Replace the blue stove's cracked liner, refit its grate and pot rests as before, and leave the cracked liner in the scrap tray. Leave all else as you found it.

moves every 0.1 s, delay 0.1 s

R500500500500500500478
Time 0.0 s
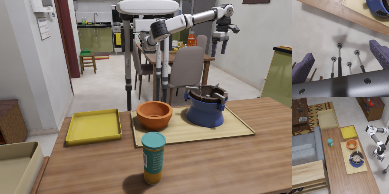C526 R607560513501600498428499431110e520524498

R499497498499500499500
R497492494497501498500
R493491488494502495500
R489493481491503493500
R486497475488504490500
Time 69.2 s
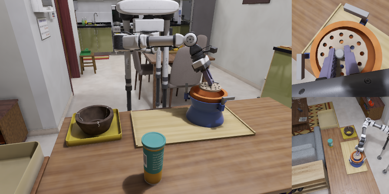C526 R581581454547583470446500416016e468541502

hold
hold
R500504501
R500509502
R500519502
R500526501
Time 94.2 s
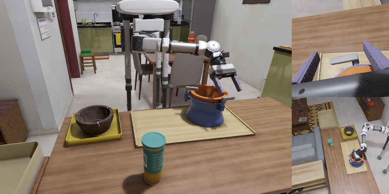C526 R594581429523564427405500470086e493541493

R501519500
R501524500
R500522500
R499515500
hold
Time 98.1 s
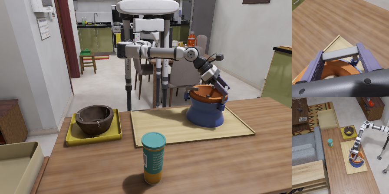C526 R593583434567564463451500413062e473550498

R497500503500478500500
R497500503500478500500
R496501503500479500500
R495500502499479500500
R495500502499479500500
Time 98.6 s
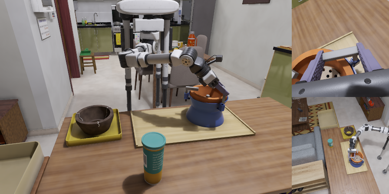C526 R591583435576564490486501401062e476562496

R495500501500479501500
R496500501500480501500
R496500500500481500500
R497500500500486500500
R498500500500491500500
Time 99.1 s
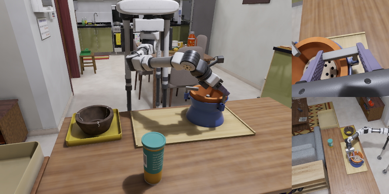C526 R588583436574564519525500403062e486564493

hold
R499500500500498500500
hold
R500500500500500500500
hold
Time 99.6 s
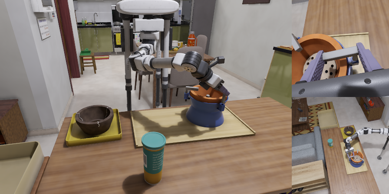C526 R588583436573564524531500405062e490564492

R499500499502501501500
R499501498503500502500
R500503499503500502500
R501504501
R501504500
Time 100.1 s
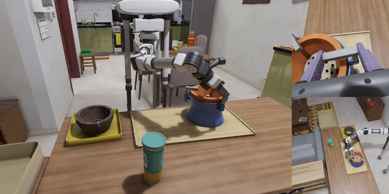C526 R588583436572565525530504405062e492563492

R500504500
R500505500
R500506500
R500506500
R500506500
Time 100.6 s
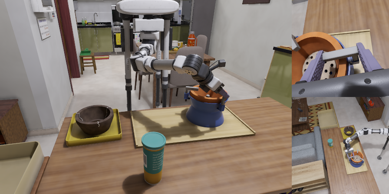C526 R588586436572565525530504405062e492565492

R500506500
R500506500
R500506500
R499506500
R499506500
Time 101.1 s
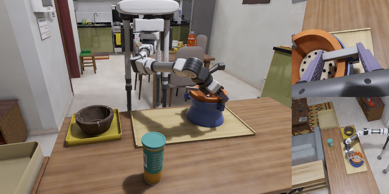C526 R588589436572565526530504405062e492566492

R500506500
R500506500
R500505500
R500505500
R500500500500500500500
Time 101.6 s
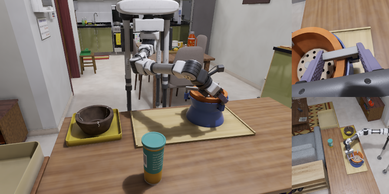C526 R588591436572564525530503405062e491568492

hold
hold
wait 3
R500500500500500501521
hold
hold
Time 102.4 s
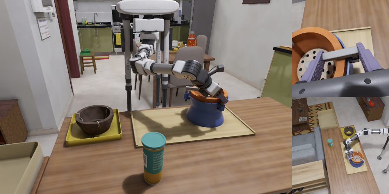C526 R588591436572565525530504405062e491568492

hold
hold
hold
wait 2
R500494500
R499486502
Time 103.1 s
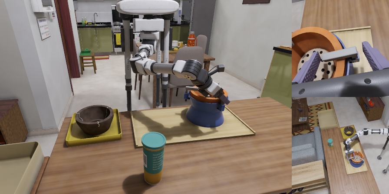C526 R588591436572565525530504405083e491567492

R497471507
R493460513
R489455520
R488459523
R490471520
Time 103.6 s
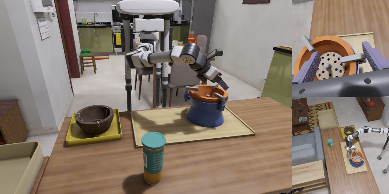C526 R584574442572565525530504405083e486561493

R493482514
R496492507
hold
hold
hold
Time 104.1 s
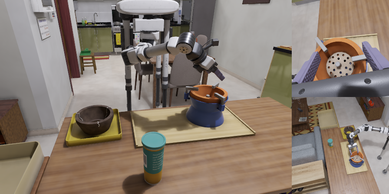C526 R582567447572565525530504405083e480558495

hold
hold
hold
hold
hold
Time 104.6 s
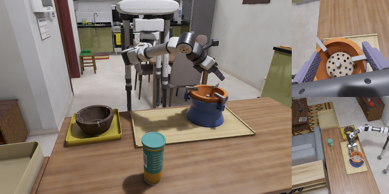C526 R582568447572565525530504405083e480558495

hold
hold
hold
hold
hold
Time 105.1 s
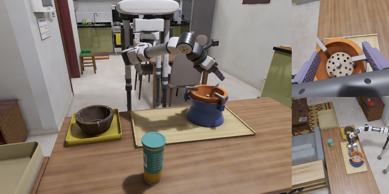C526 R582568447572565525530504405083e480558495

done
